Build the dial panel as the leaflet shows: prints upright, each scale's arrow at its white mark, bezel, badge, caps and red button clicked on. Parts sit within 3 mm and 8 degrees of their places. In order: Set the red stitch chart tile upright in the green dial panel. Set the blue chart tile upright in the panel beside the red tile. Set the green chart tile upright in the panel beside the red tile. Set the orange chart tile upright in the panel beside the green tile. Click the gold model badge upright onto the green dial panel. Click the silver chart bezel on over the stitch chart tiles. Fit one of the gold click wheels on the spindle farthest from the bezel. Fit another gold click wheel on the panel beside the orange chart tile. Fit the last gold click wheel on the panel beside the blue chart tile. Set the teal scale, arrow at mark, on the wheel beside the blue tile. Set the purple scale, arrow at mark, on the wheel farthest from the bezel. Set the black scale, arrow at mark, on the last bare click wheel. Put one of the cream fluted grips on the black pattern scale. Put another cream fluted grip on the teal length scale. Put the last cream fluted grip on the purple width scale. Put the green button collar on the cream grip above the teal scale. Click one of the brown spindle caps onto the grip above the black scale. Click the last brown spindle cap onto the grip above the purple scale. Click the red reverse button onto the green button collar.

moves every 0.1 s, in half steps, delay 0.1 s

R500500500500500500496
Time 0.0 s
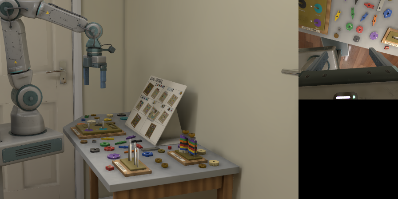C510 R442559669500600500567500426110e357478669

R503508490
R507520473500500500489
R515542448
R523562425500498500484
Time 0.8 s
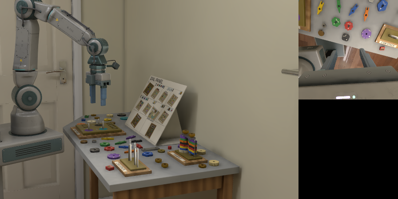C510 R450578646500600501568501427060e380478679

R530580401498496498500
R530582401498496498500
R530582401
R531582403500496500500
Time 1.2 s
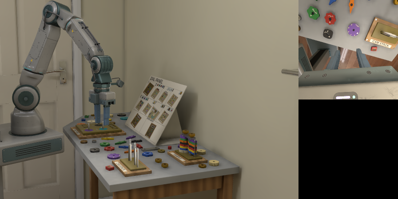C510 R456595626500600500570500429043e407486680

R531580403
R531580403
R527576411500498498500
R525566423
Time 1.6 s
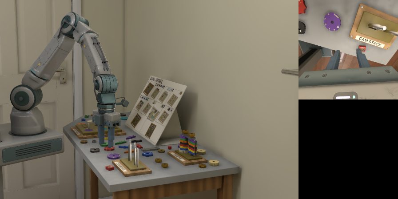C510 R461611607499600500571501430043e425499667

R518548442
R512532463
R506516481
R503506494
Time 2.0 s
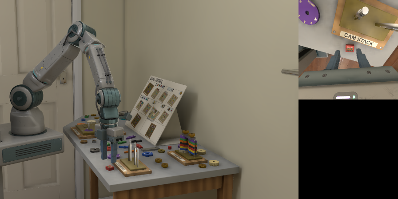C510 R464618598500600500572500430043e431506659

hold
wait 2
R500500500
R502504500500506500500
R502510500500512500500
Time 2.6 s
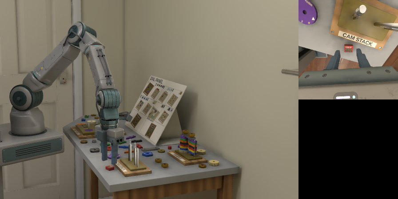C510 R464618598500600500571500429043e431506659

R502514500500518500500
R502514500498518500500
R502516500
R500518502500504500500
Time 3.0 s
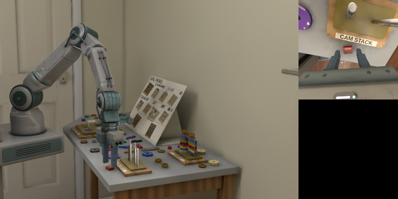C510 R465621598500600499563500422043e433508659

R500518502
R500514500
R500508500
hold
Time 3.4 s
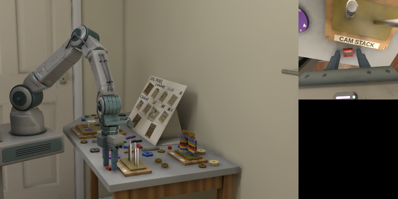C510 R465624598500600500563500422043e434509658

hold
R500500500500500500460
R500500500500500500460
R500500500500500500469
hold
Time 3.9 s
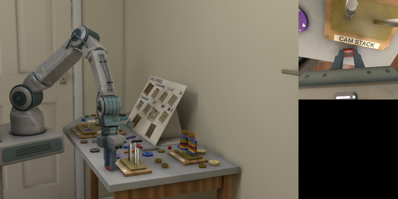C510 R465624598500600500563500422025e434509658

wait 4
R498478504e497492514
R499456514
R497442553500502500500
R495446595500504500500
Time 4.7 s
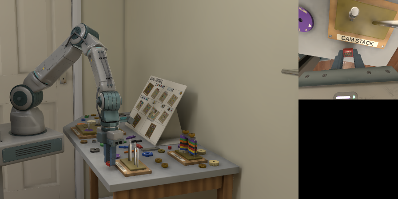C510 R464617602500600500562500422025e431505663

R495462627500506500500
R492480638500508502500
R492492639500508502500
R492494639500508500500
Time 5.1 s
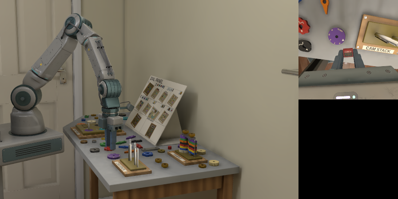C510 R463612628500600499559500419025e422495680

R492494641502508500500e453474577
R492496639502510500500
R494496639500510500500
R494496639500510500500
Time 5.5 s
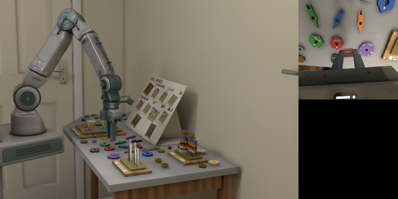C510 R461611656500600499553499415025e412490695

R494496641502510500500
R494496639502510500500
R492494639500510500500
R492494639500510502500e460500560
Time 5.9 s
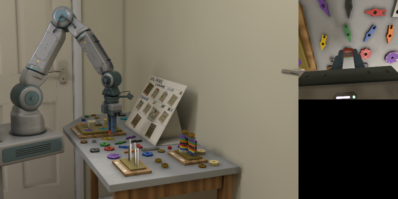C510 R460610684501600499547499412025e402488706

R492496641500510502500e462504560
R494496639502508500500e466508558
R494496639502508500500
R493496635502508500500
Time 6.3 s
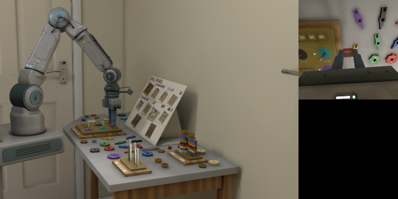C510 R458609712500600500542500409025e395489718

R494506621500506500500
R494514597500504500500
R496522563
R499522532502502500500
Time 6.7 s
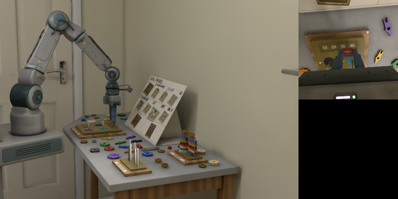C510 R456612733500600499539499408025e392493727

R501516510
hold
hold
hold
R498504498488500505500
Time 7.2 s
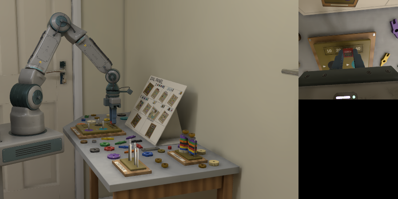C510 R456614734500600500538500408025e393494728

R498510496479500510500
R498514500479500510500
R500514500487500507500
R500510498492500505500
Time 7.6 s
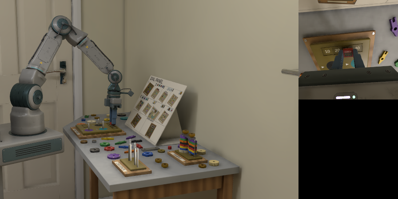C510 R456616734494599489538492408025e394500736

R502508500
R502504504500500500500
R503500508
R501500506510500495500
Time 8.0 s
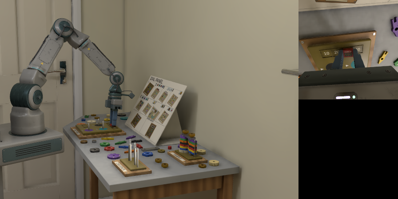C510 R456617734493599487538490408025e395501737

R500502502515500492500
R498506500521500490500
R498506498517500490500
hold
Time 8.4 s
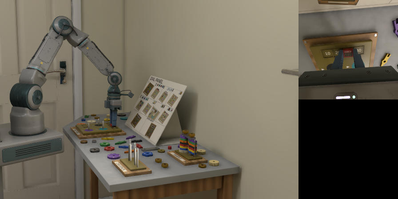C510 R456618734498600497538498407025e395497730

R500502498504500498500
hold
hold
hold
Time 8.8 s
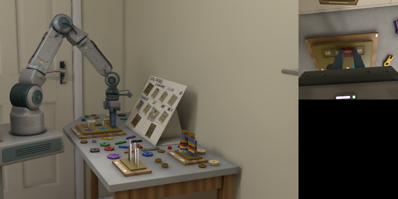C510 R456618734500600500538500407025e395496729

R500502500500500500510
hold
hold
hold
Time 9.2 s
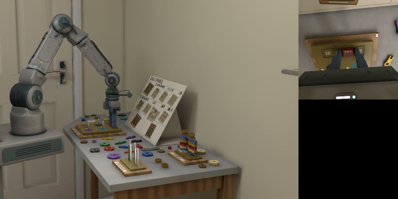C510 R456618734500600500538500407035e395496729

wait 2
R498478502e484494500
R493456509500494500500
R471440535500478500500
R450444561500460500500
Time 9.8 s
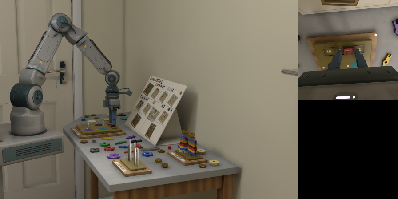C510 R455613735500600500540500409035e390493727

R432466587500444500500
R423490596498434500503
R420512600498426500500
R420522600500420502500e474508523
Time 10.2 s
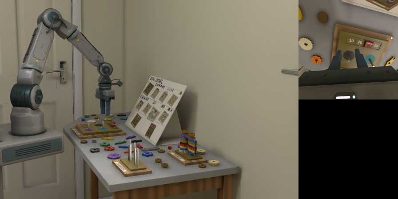C510 R442607752500600499573499431038e381490726

R420528600500418502500
R422530600500420502500
R420530600502424500500
R423530596502430500500
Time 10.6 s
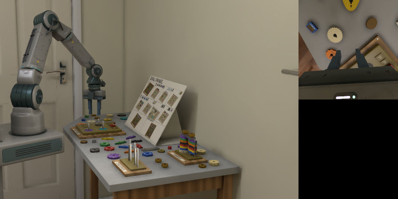C510 R425612772500600499598500481038e377493732

R432526585500444500500
R443522572500460500500
R461514550502476502500e484518526
R475510531502486502500e488512517
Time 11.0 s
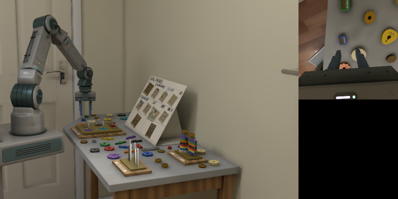C510 R412617789500600499599500517038e374497739

R489504515e495506509
Re500502502
R500500500
hold
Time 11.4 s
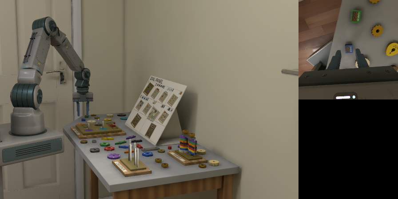C510 R410618792500600500598500520038e373498740

hold
R502508500500502500500
R502516502
R502524502500502498500
R502524502500502498500
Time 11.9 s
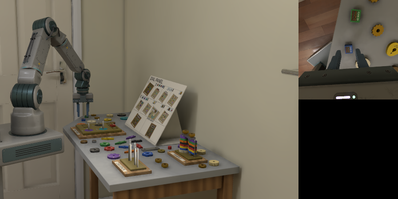C510 R410620792500600500598500520038e374500742

R500522500
R500514500
R500508498
hold
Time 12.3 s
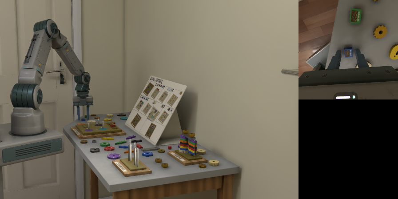C510 R410624792501600500598499519038e374501744

hold
hold
R500500500500500500462
hold
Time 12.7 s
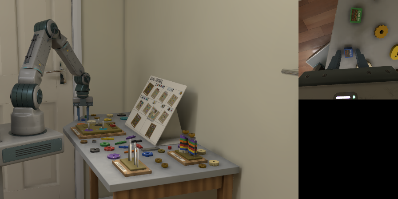C510 R410624792501600500598500519035e374501744

hold
hold
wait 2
R506480497
R517460488
